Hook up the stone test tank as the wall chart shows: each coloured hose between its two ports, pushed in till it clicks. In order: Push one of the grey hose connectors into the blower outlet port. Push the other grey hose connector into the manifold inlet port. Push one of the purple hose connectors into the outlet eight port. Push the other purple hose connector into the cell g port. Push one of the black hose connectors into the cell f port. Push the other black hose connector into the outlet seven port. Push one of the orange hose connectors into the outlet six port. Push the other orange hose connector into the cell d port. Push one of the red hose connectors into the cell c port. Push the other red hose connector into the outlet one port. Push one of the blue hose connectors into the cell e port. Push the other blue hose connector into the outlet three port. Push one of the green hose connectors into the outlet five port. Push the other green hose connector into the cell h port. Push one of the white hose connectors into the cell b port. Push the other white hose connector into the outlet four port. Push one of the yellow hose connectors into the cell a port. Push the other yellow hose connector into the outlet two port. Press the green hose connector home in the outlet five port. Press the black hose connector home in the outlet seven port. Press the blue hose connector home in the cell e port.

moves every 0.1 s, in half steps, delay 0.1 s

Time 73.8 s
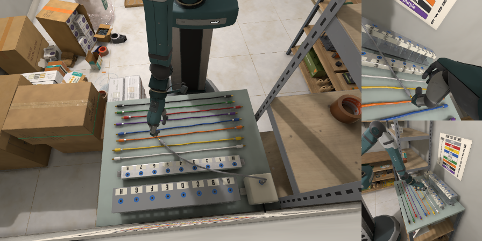C564 R471681326514597483449493414016t517525606i517569608m506543574e484549391

R461558501501520489500
R475572501
R488572501500502500500
R494544502
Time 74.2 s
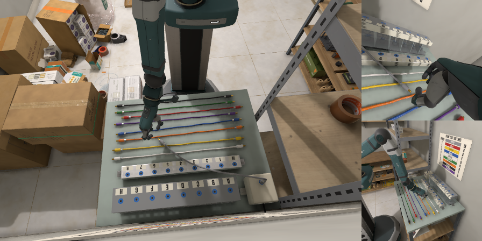C564 R466693326518597482441496419016t517525606i517569608m506543574e480558386

R496516501
hold
hold
hold
R501516502504494505500
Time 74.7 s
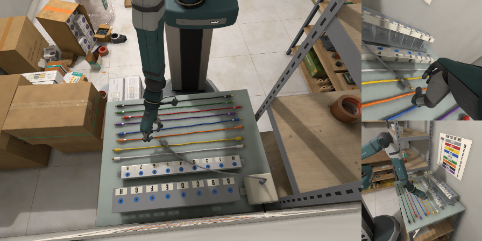C564 R466696326517597482441496419016t517525606i517569608m506543574e478563383

R501534504507488508500
R501540504504490507500
R502532499
R507524496499500498500
